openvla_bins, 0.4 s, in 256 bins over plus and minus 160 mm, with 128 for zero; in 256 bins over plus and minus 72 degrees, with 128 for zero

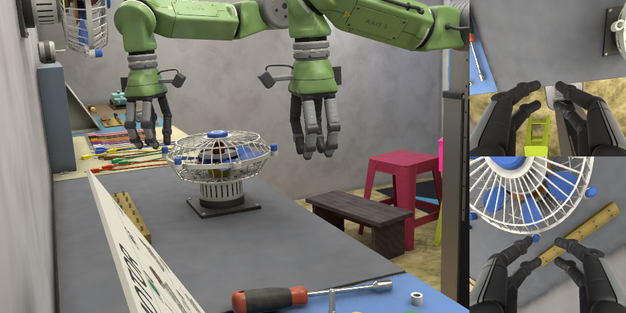R -175 -34 1136, 7 97 23, -33 24 -91, 34, tips 20 -31 151, 18 18 146, -18 18 146, -18 -18 146. L 136 -15 923, 7 97 22, -17 -21 96, 22, tips 19 19 146, 18 -19 147, -18 -19 146, -18 18 147. Base. Camera 355, -7 -97 -22

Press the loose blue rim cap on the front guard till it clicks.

129 123 127 128 128 128 43 126 140 124 128 128 128 128 128 128 128 128 128 129 127 129 128 128 128 43 128 128 128 128 128 128 128 128 128 128 128 128 128 128 128
